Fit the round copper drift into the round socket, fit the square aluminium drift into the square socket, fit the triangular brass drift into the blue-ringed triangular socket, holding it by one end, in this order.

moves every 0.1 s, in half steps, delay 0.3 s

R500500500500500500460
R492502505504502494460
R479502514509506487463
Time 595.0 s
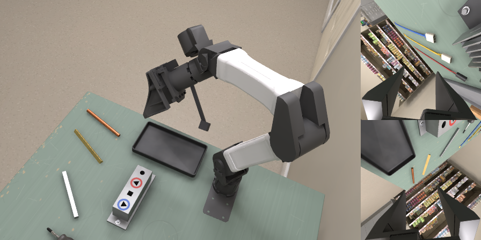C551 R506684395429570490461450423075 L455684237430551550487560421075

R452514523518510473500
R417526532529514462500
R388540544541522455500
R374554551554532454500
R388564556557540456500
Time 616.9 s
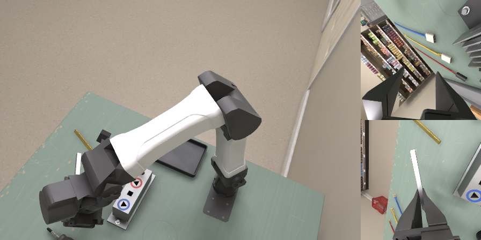C551 R470689349467590528594533506009 L455684237430551550487560421075

R539428509456578581500
R539434509452576579500
R541440509448574576500
R541446509446572576500
R543452509442570576500
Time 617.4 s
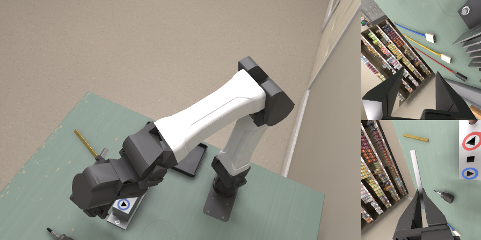C551 R478677350443577529567564461009 L455684237430551550487560421075

R541458509438568574500
R541464509434566573500
R539468511430566573500
R535474509428564573500
R531484510427562571500
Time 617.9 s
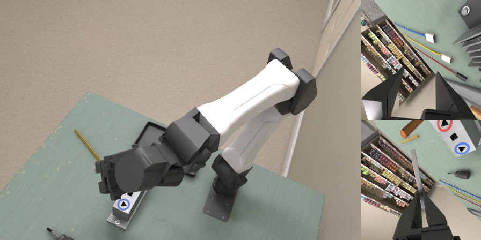C551 R486670351428562530525564427009 L455684237430551550487560421075

R527494510423560568500
R523508510425558565500
R519524507432552553500
R514540505445544542500
R508546501460532525500
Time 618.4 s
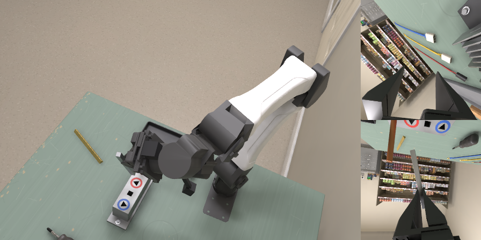C551 R494668353417544534476526406009 L455684237430551550487560421075

R502542496475522512500
R498526494
hold
hold
hold
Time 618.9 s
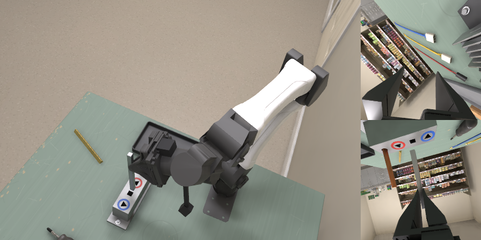C551 R497675354418542539458502409009 L455684237430551550487560421075

hold
hold
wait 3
R496508498494502506500
R496514498487502507500
R496520498487500507500
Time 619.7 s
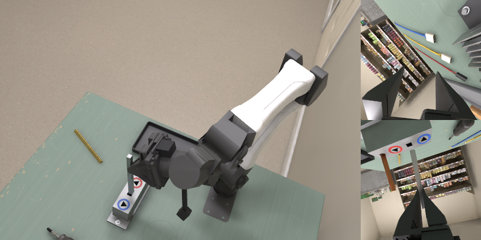C551 R496676353418542539457499410009 L455684237430551550487560421075

R496518498
R496514496494496504500
R496512498498496500500
R506522502504494494500
R513532511509494487500
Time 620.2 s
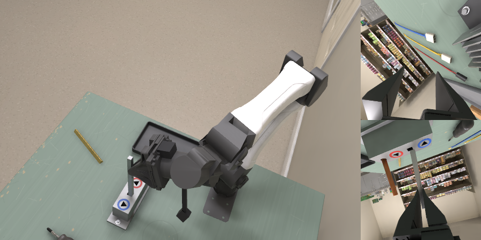C551 R497679354418542538456496410009 L455684237430551550487560421075

R517536515511496485500
R519534517
R518536521511498485500
R520534528513500485500
R521534536519502483500
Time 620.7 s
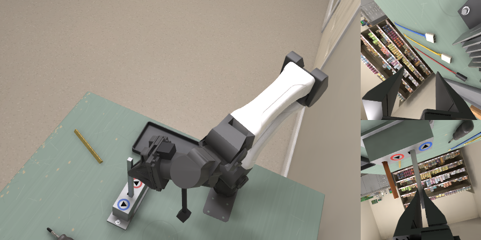C551 R497680354418542538457497410009 L455684237430551550487560421075

R523534540523504484500
R520534530523502484500
R516536521525500486500
R515536513527498488500
R514532507527496488500
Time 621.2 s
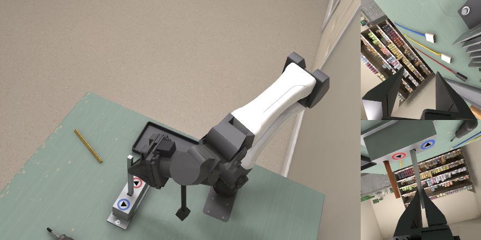C551 R496680356417541539456497410009 L455684237430551550487560421075

R514524505529496492500
R512520503526496496500
hold
R511518509
hold
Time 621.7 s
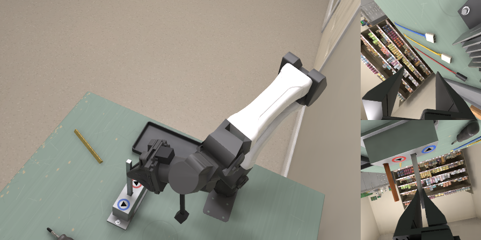C551 R496682354417539539458502409009 L455684237430551550487560421075

hold
R508508507518500501500
R506504500523500508500
R506506496525500510500
R506508498523502510500
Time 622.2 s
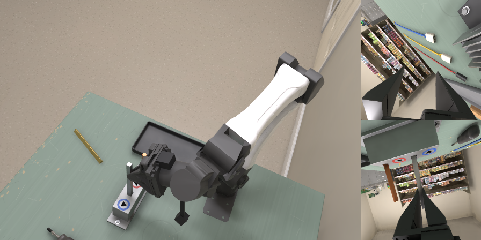C551 R496682353416536540459505409009 L455684237430551550487560421075

R504514502517504509500
R504522506509506509500
R501526508
R499528510502508506500
R499526510504506504500
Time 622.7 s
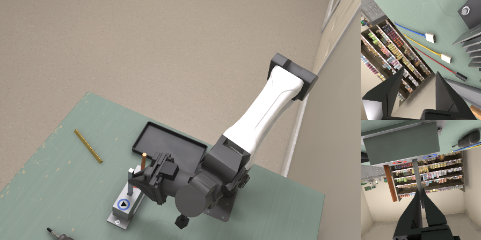C551 R497685351413529541461512409009 L455684237430551550487560421075

R499526510
R499522510506504504500
R499518510
hold
R499508510
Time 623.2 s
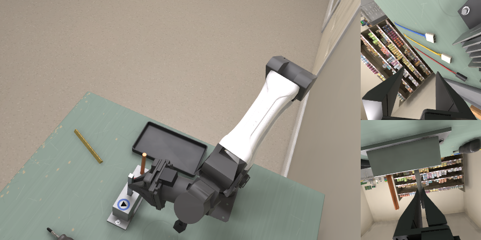C551 R497690351414528542460512409009 L455684237430551550487560421075

hold
hold
R502506504502502498513
R502504500500498496500
R502504498
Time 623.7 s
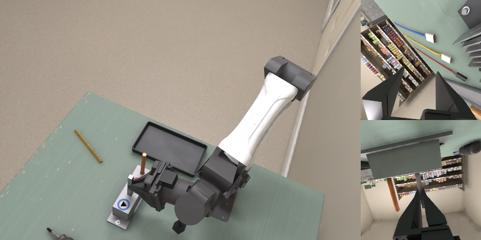C551 R497691351413527542460512409009 L455684237430551550487560421075

hold
hold
hold
hold
R511482493498498506500
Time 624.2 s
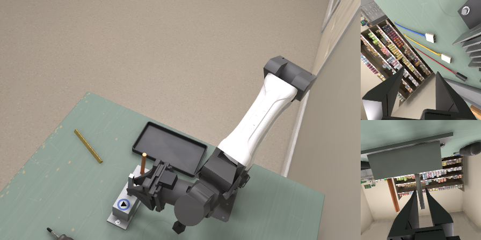C551 R497691351413527542460513409022 L455684237430551550487560421075

R521460490497496512500
R523418490490498523500
R514378495482502533500
R495356508478510530500
R477356518481514515500
R455380535491516485500
R432404549499516454512
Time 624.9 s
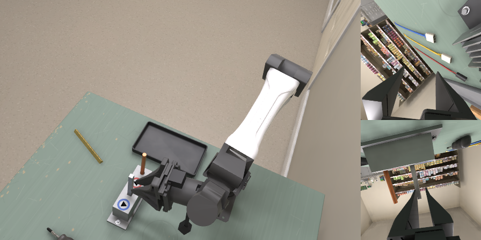C551 R499684348410523536464506407022 L455684237430551550487560421075

R419444564498510424500
R421488570489506403500
R434532575472502392500
R452568573458500389500
R471590568442502391500
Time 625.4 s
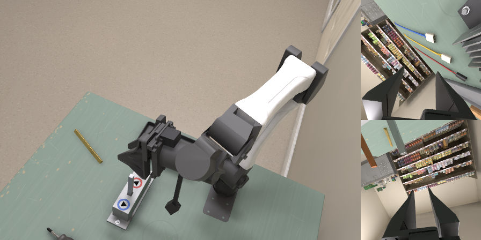C551 R486655357418530549447496415034 L455684237430551550487560421075

R485600561429506398500
R498604554419510408500
R505608546412516417500
R511618539413518427500
R512628529419520436500
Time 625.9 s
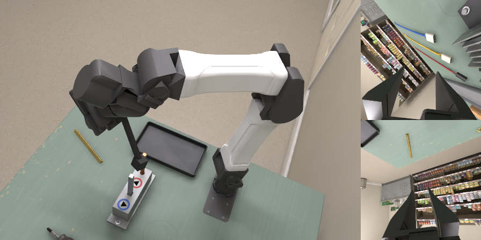C551 R470662376454577544438507422034 L455684237430551550487560421075

R506642521438518447500
R499648514459516457500
R496638506477510464500
R494620506488504471500
R493590508493502481500
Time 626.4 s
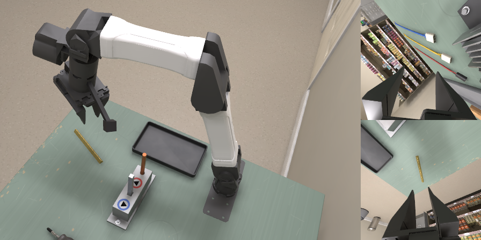C551 R467682387491599513427502431034 L455684237430551550487560421075

R492560505
hold
R496522504
hold
hold
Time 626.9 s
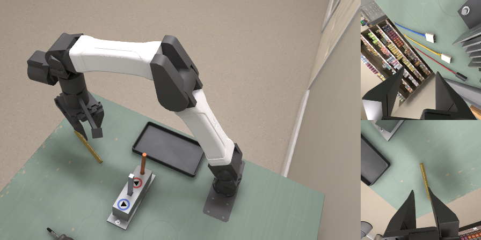C551 R467703388511599503424510435034 L455684237430551550487560421075

R500520502498498498500
hold
hold
hold
hold
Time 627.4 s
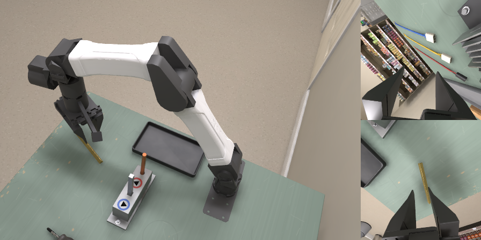C551 R468703388511599503425510435034 L455684237430551550487560421075

hold
hold
hold
R492512499496496506488
R488508495493492512500
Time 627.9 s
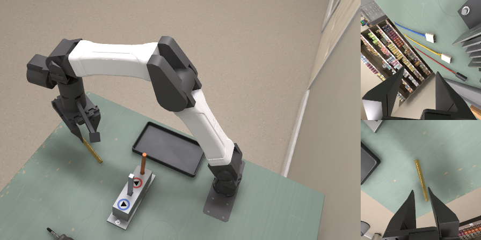C551 R468703388511599503425510435034 L455684237430551550487560421075

R486518495489490513500
R490528493487490513496
R494544496487492509500
R498558498490494503495
R498554498
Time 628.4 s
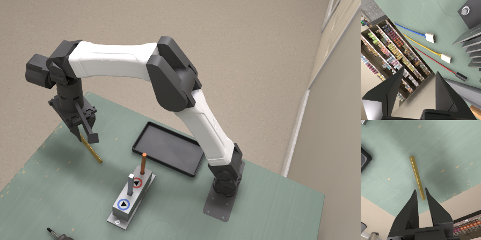C551 R467705387509600501426507433018 L455684237430551550487560421075

R498544500496496500500
R512536507499492492500
R527528518503484488500
R524516530505470492500
R519500546506456502500
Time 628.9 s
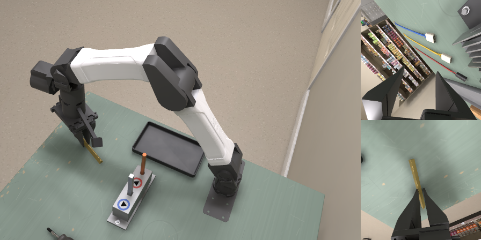C551 R468710387508600497428504431013 L455684237430551550487560421075

R523494564504446506500
R534492581504446506500
R545492594504468504500
R551492598506496504500
R546492588506526504500
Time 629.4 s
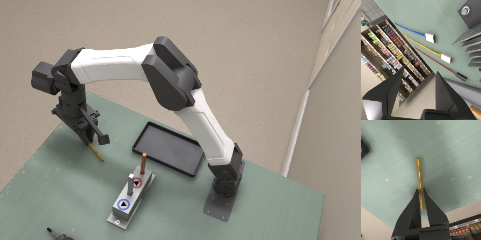C551 R470711391509600499441505420013 L455684237430551550487560421075

R537490569504550506500
R528490550504566506500
R523490538504576506500
R524490530504582504500
R526492528504586504500
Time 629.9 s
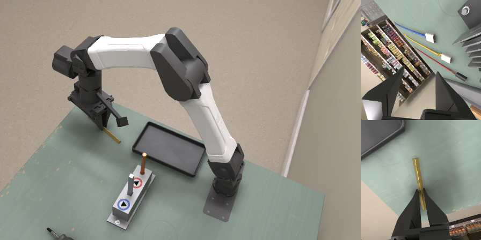C551 R478712404508600498439503421013 L455684237430551550487560421075

R530492528504590502500
R534492527504592502500
R536492523504592502500
R537492519504592502500
R537492515504590500500
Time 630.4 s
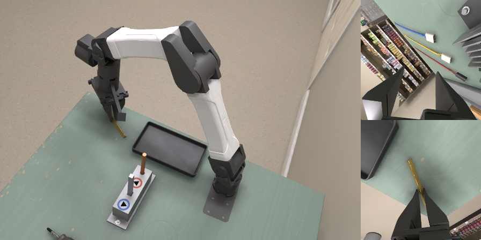C551 R485712411506600496409504459013 L455684237430551550487560421075

R533494513504588500500
R529494510504580500500
R523494508506572500500
R514492505506556502500
R506492504506540502511
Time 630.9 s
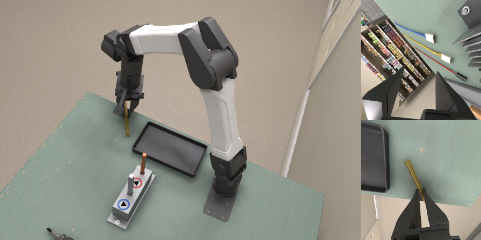C551 R494712413506600494401507508013 L455684237430551550487560421075

R498490506504526504500
hold
hold
hold
hold
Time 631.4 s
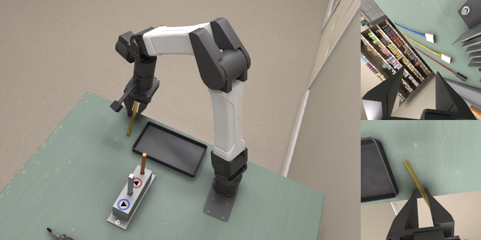C551 R497712413506600493406508533024 L455684237430551550487560421075

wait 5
R500494502494496504500
R504496504486488503500
R503496510478482502500
R501496518472474504500
R502500522467470506500
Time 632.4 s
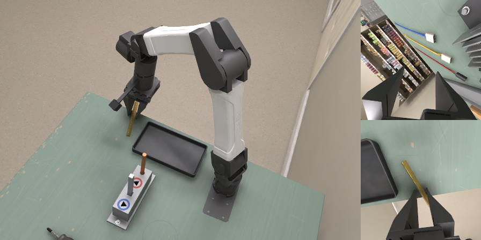C551 R497712413506600493407508535024 L455684237430551550487560421075

R505498518465468505500
R509496517463466507500
R509496515463468507500
R509502509467470506500
R510510501472476504500
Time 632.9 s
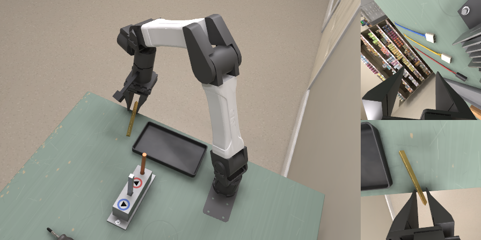C551 R496711419504598481403509523024 L455684237430551550487560421075

R509518493480482503500
R507522490488488503500
R503520492
R500516496
hold
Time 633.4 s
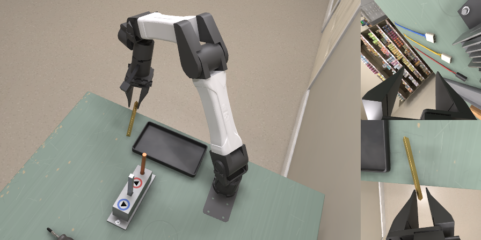C551 R497712422505595469401508508024 L455684237430551550487560421075

R500514496494498502496
hold
R500514496494500502480
hold
hold
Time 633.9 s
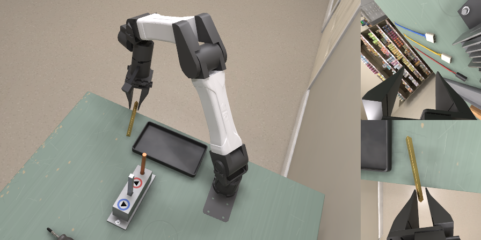C551 R497713422505595469400507506020 L455684237430551550487560421075

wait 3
R500478498498500502500
R498442496502498504500
R501406488512492507500
R500370478525482510500
R490348473547468516500
R477344464563456519500
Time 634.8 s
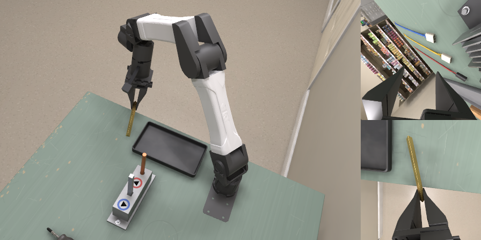C551 R497712422505595468400508506011 L455684237430551550487560421075

R476360446569448515500
R479380434572446509500
R487398433572448507500
R489402433574448507500
R487406433575450514500
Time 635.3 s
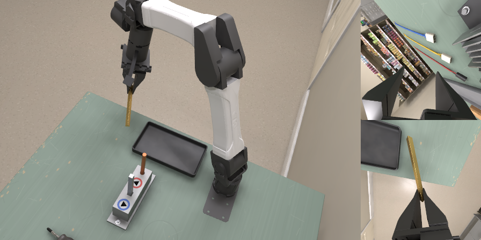C551 R492687415497600498401497486011 L455684237430551550487560421075

R485406431577452520500
R485410429574452526500
R486412425574454532500
R484412421569456537500
R482414412567458543500
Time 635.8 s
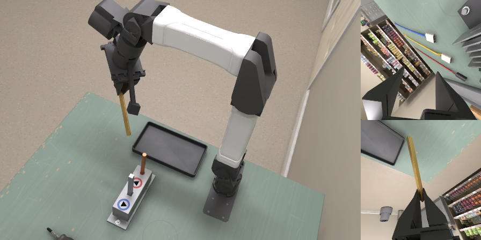C551 R489672400485594531411501455011 L455684237430551550487560421075

R483418406563460549500
R485424403558462554500
R494430395550466558500
R500434390544468561500
R507448384537472563500
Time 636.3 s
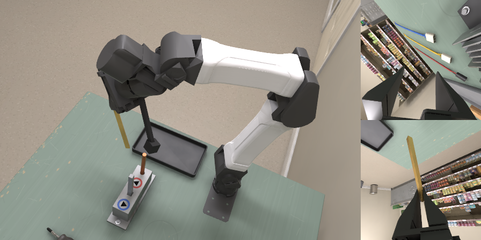C551 R487658376449569551433505426011 L455684237430551550487560421075

R511472380532474559500
R508522394529480538500
R500568416527488516500
R494596445522496496500
R492606467517498485500
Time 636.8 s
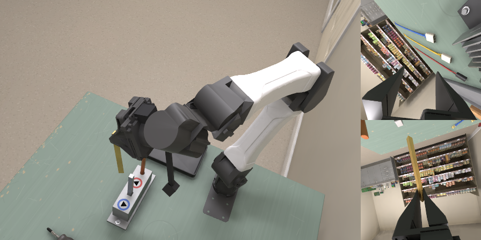C551 R489653351418539541459509409011 L455684237430551550487560421075

R497584488509502487500
R500552498503502492500
R498528498
hold
hold
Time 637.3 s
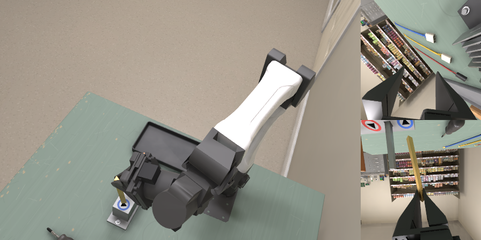C551 R489669342417536542465525410011 L455684237430551550487560421075

hold
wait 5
R496508506
R495508514
R495510514500500502500
R495510512500498502500
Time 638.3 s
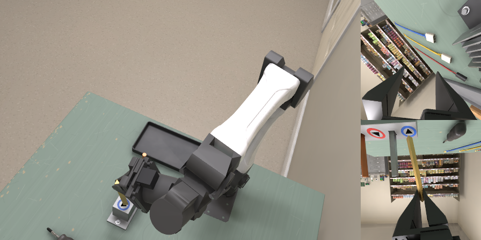C551 R489670342417537542465525410011 L455684237430551550487560421075

R498506504498496504500
R496506500
R500508496496494502500
R501512492496494500500
R497514488494496500500
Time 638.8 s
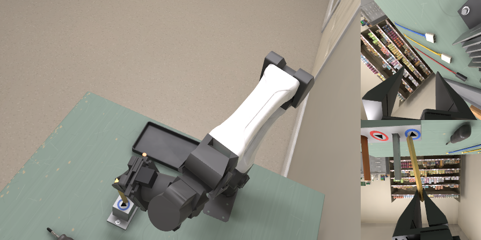C551 R489673344418537543465526410011 L455684237430551550487560421075

R492514479490496499500
R486512475486498501500
R480508472484498503500
R480510470482496505500
R484510471
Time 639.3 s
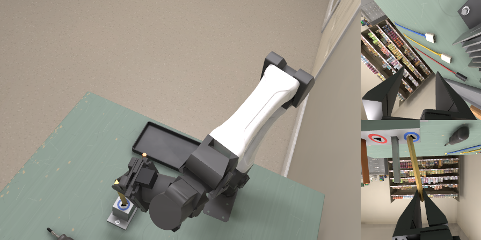C551 R489674343417538541466524409011 L455684237430551550487560421075

R488504479481498511500
R495500492483500513500
R502500502487502513500
R507498511491502513500
R513500513495500514500
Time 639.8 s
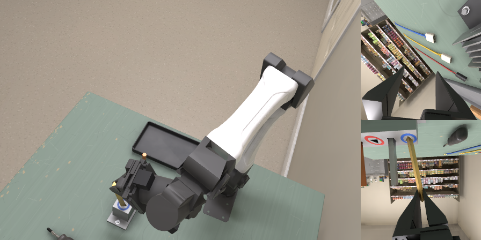C551 R488675342417539541466524409011 L455684237430551550487560421075

R515504515
hold
hold
hold
R508502507
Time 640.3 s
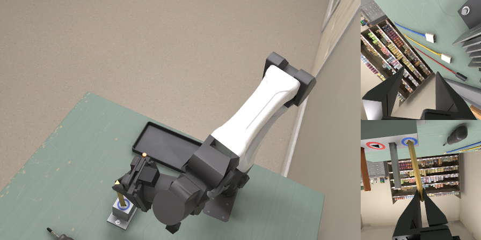C551 R490676344415535539465517408011 L455684237430551550487560421075

hold
R508502507506502502500
R509500509503500508500
R513498511501500516500
R513500513499500518500
R513502513501500516500
R507514509
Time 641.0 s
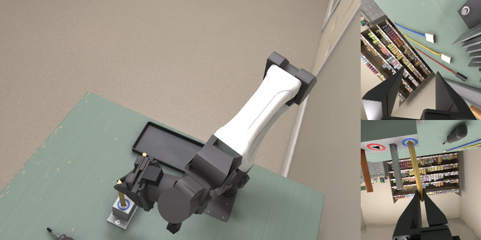C551 R490677344414533538465515408011 L455684237430551550487560421075

R506524506508502505500
R504532506
R502536506
R501536508
R501532508
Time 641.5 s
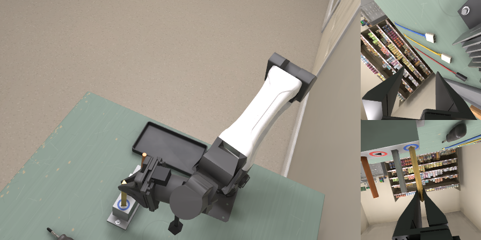C551 R492679344412529537465511407011 L455684237430551550487560421075

R501526510
R501522510
R501516510
R501512508
hold
